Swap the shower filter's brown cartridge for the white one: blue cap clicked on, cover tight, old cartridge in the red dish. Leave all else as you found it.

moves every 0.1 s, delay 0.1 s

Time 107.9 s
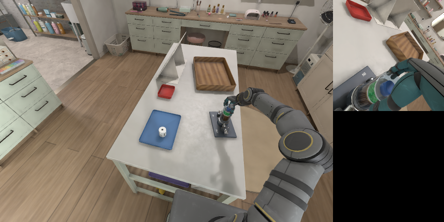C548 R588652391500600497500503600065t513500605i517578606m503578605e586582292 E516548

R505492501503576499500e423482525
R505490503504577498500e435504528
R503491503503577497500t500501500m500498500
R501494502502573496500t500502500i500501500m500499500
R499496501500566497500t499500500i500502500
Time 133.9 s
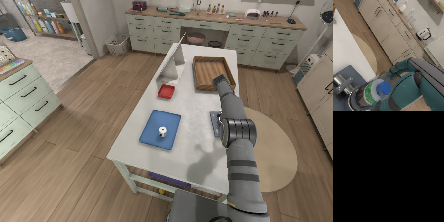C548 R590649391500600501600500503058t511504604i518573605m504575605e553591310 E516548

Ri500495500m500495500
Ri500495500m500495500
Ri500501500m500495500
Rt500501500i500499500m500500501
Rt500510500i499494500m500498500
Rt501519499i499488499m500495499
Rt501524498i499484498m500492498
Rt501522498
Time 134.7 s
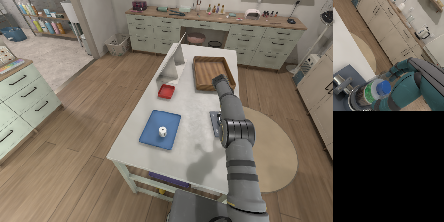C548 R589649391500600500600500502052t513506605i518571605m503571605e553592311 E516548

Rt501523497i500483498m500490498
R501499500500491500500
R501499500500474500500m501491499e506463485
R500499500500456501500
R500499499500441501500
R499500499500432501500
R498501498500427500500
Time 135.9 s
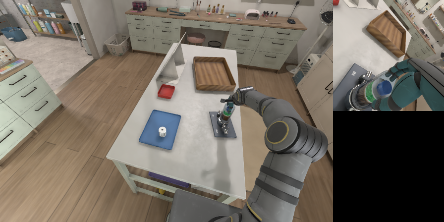C548 R588650392501600498519502598051t511507604i518571605m503571605e576574294 E516548

R503498500501430503500
R503499499501442503500t503513499i500491499m500495499
R502500498501462503500t499503500i500501500m500501500
Rt497501500i500503500m500503500
Rt497501500i500503500m500504500
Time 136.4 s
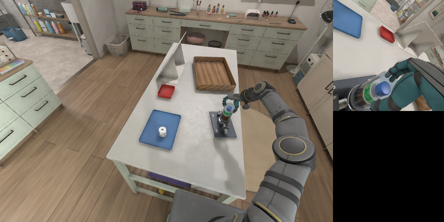C548 R588649392501600500438501579053t513504604i518569605m503570605e589596297 E516548

Rt498500500i500503500m500503500
Rt498499500i500503500m500503500
Rt499498500i500503500m500503500
Rm500502500
Rt501499500
Rt502501500i499501500
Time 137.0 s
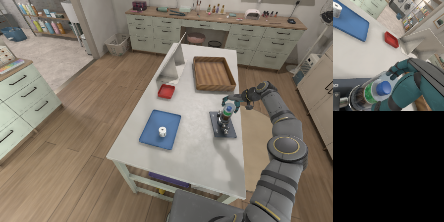C548 R589649391500600500433500574061t511502604i518576605m503576605e588599298 E516548

Ri499500500
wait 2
R501499500500518500500t501497500i500503500m500503500
R500499500500537500500e515465475
R500500500500555500500
R499501499500566500500
R499502498500572500500
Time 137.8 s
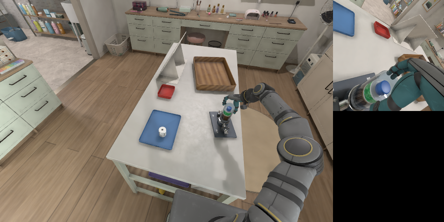C548 R589649392501600499458501591065t513500604i518578605m503578605e590591293 E516548

R501500498501575500500
R504496499503576500500
R505492501504576499500
R504490502504577498500
R503491503502576497500t500502500i500498500m500498500
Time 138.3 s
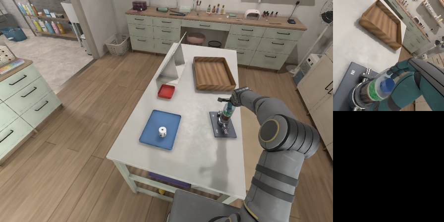C548 R589651391498600497552504585065t513500604i518579605m503578605e567572297 E516548

R501494503501571496500t500507500i500496500
R499496502500564497500t500502500i500498500
R497498500500545497500
R497499499500526498500
R497500498t502502500
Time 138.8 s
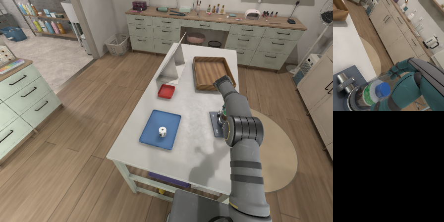C548 R590649392499600500599501512063t511501604i518576605m503577605e554588309 E516548

Ri500497500m500498500
Rt500501500i500495500m500495500
Ri500495500m500495500
Ri500495500m500495500
Ri500499500m500495500
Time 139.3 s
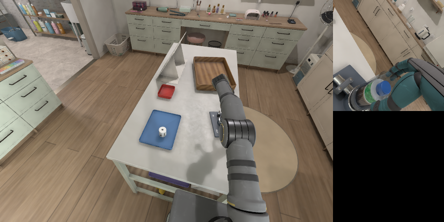C548 R589649391501600500600499502057t513503604i518572605m503573605e553592311 E516548

Rt500502500m500499500
Rt500508501i500496500m500499500
Rt501516500i500491500m500496500
Rt501523498i500485499m500493499
Rt501522497i499485498m500492498
Rt501522497i499484498m500491498
hold
R500499499500499500500t501522497
R501499500500486500500
R501499500500470500500e507459482
R500499499500452501500
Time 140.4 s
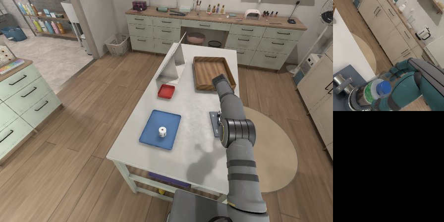C548 R589649391500600500600500505051t513506605i518571605m503571605e553590310 E516548

R500499499500441501500
R499499499500434500500
R499500498500431500500
R499501498500430500500
R499501498500429500500
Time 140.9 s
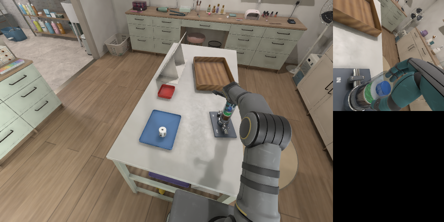C548 R589649392500600499570501571051t514506604i518570605m503570605e561573300 E516548

R499501499501429500500t499522497m501492499
R500499499501430501500
R502498499501431502500
R503498499501435502500
R503497499502451503500
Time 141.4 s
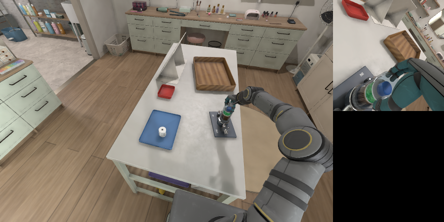C548 R588649392502600498484502599051t510507604i517570605m503571605e586582292 E516548

R503496499
R502496499501486502500
hold
hold
hold
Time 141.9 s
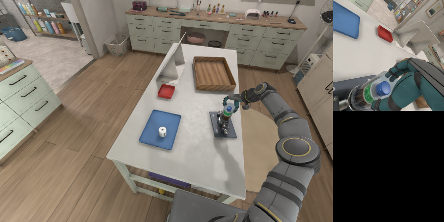C548 R589649391500600500444500583052t513506604i518570605m503570605e590594294 E516548

hold
R500499499
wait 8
Rt500512500i500493500m500496500
Rt501500500i500499500m500499500
Rt500499500i500501500m500501500
Rt500498500i500501500m500502500
Rt500498500i500502500m500502500
R500500500t500498500i500502500m500503500
Rt500498500i500503500m500503500
Ri500503500
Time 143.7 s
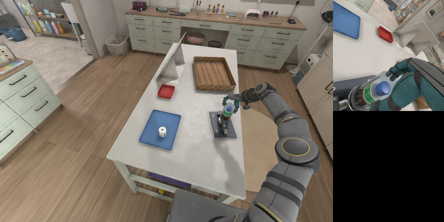C548 R589649391500600500444500583058t513502604i518573605m503574605e590594295 E516548

R500499500500510500500t500497500i500505500m500504500
R501498500500528500500t500498500
R501498500499546499500
R500499499500558500500
R500501499500564500500
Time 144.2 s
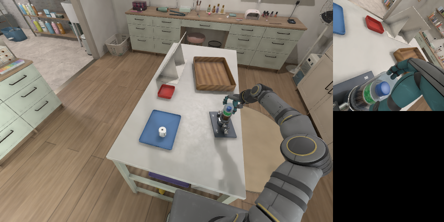C548 R588649392501600499471501596066t513500604i518579605m503578605e590588292 E516548

R502500499501566500500
R503497500502567500500
R504494501503567499500
R503493502503568498500
R502494502502568497500e452520528
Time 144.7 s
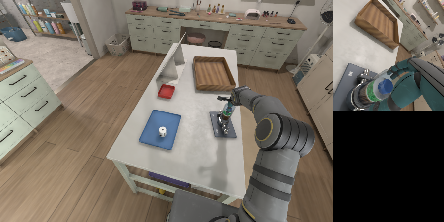C548 R589650391498600498555503583066t513500604i518579605m503578605e567572297 E516548

R501495502501566497500t500503500i500499500m500499500
R500498501501563497500t500510501i500494501m500497500
R499499500500551498500t500503500i500498500m500499500
R498500499500533498500t500510500i499493500m500496499
R498501499499517499500t502518500i499490500m500495500
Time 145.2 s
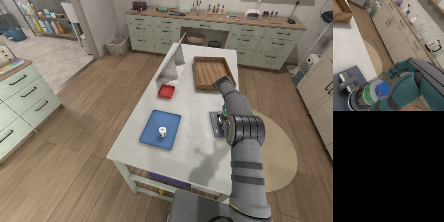C548 R590649392499600501599501517060t511503605i518575606m503576605e554583307 E516548

Rt501499500i500502500m501500500
Ri500501500m500496501
Ri500502500m500495500
Rt501499500i500502500m500495500
Rt501501500i500501500m500500499
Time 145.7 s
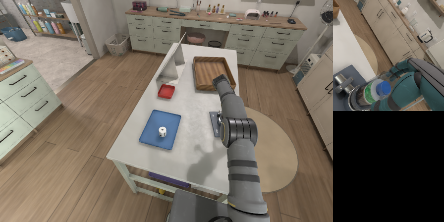C548 R589649391500600500600500507057t512503605i517574606m503571606e553589310 E516548

Rt501509500i500495500m500498499
Rt501518499i500489499m500495499
Rt501523498i500486499m500492499
Rt501520498m500491499
Rt501522497i500486498m500489498
hold
R501499500500491500500i499486499
R501499500500475500500
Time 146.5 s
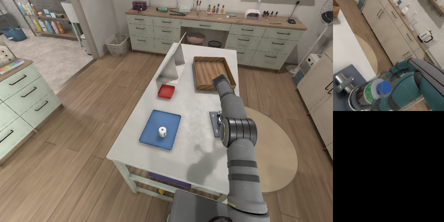C548 R589649391500600499600500508051t513507605i518571605m503571605e553590310 E516548

R501499499500457500500
R500499499500444500500
R500499499500438501500
R499500498500434501500
R499500498500433501500t500524497i500488499m501491499
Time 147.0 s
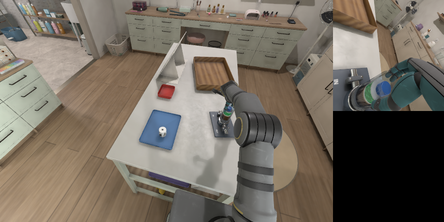C548 R589649392500600499577501564051t513506605i517570606m503570605e557575302 E516548

R499500498501433500500
R500500499501433500500
R500499499501433501500e577541479
R502498500501433502500
R504498500501434502500
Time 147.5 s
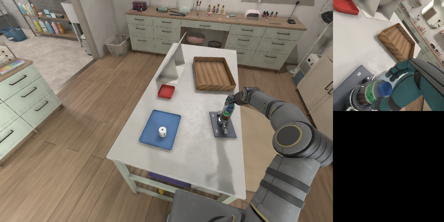C548 R588649392502600498498502600051t512507605i517571605m503571605e579576293 E516548

R505498499502446503500
R505497498502465503500
R503496497501482502500
hold
hold
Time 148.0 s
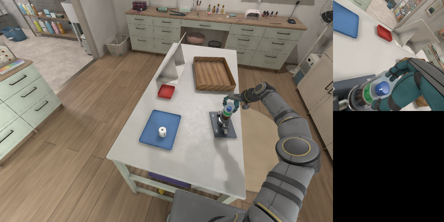C548 R589648391501600500445500583051t512507605i518571606m503571605e590594295 E516548

hold
hold
hold
R500491500
R500483500
R500473500
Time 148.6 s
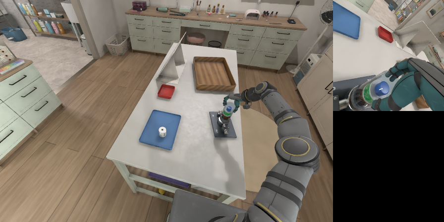C548 R589647391500600500444500583051t512507605i518571606m503571605e590594295 E516548

R500466500
R500461500
R500458500
R500454500
R500454497
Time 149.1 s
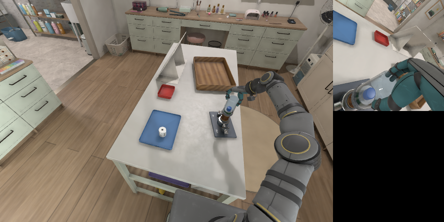C548 R589634391500600500444500583051t512507605i518571606m503571605e588590295 E516548

R498462484500503500500
R496474469500505500500
R494489452500506500500e524457440
R492502441500506500500
R491512435500506501500
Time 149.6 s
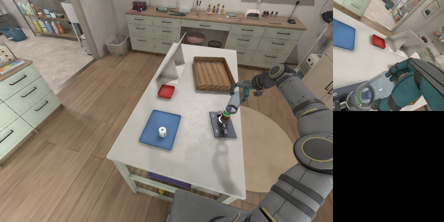C548 R588622382501600500448500585051t512507605i518571606m503571605e589579287 E516548

R490519433499506501500
R490528435499506501500
R491535440499506500500
R492545449499507500500
R494553458499507500500
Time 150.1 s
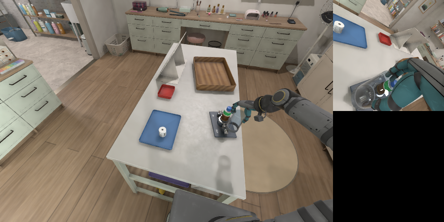C548 R584631358501600501455500589051t512507605i518571606m503571605e593566262 E516548

R496560470499507501500
R497563480499507501500
R498560489499506500500
R499554495500505500500
R499541498
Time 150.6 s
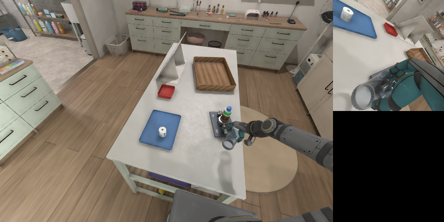C548 R583654348500600500464500593051t512507605i518571606m503571605e594566257 E516548

R500529499500502500500
R500517499
hold
hold
hold
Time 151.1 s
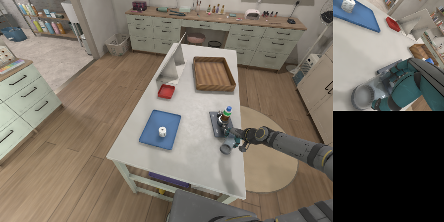C548 R583664347500600500466500594051t512507605i518571606m503571605e596570262 E516548

hold
Rt501514499i499492499m501493499
Rt500502500i500499500m500499500
Rt500499500i500501500m500501500
Rt500499500i500502500m500502500
Rt500499500i500502500m500502500
Rt500498500i500503500m500503500
Rt500496500i500503500m500504500
Rt500497500m500503500
hold
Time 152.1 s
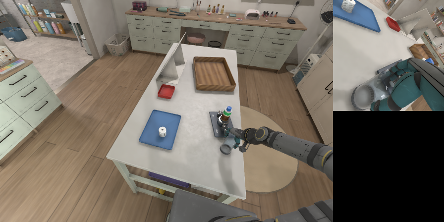C548 R583664347500600500466500594060t513503604i518575605m503575605e596570262 E516548

Rt500501500
R500497500t500498500i500504500m500503500
R500491500
R500483500i500503500
R500476500
R500471502500506500500
